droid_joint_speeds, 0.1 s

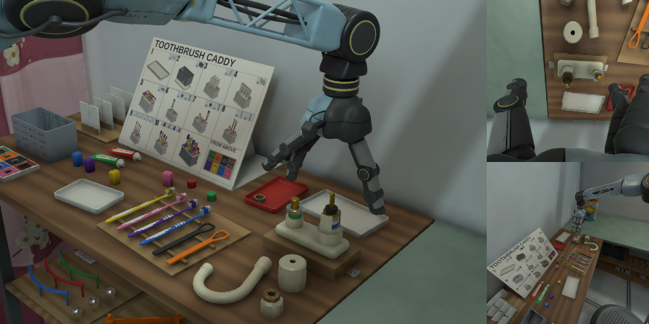R joints 39 64 52 65 131 -72 74, 879 -228 165, -2 0 -100, -42 91 0, 152, tips 0 -91 177, 30 124 157, 0 91 178, -30 125 157. Torso joints 550. Camera 347 -1058 683, 36 83 -44, 92 -40 0

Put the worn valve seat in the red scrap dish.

[0.04, -0.02, 0.00, 0.05, 0.00, 0.02, 0.00, 0.00, 0.000, 0.014, -0.007, 0.000, 0.000, 0.000, 0.000, -0.022, 0.000, 0.000, 0.000, 0.000, 0.001]
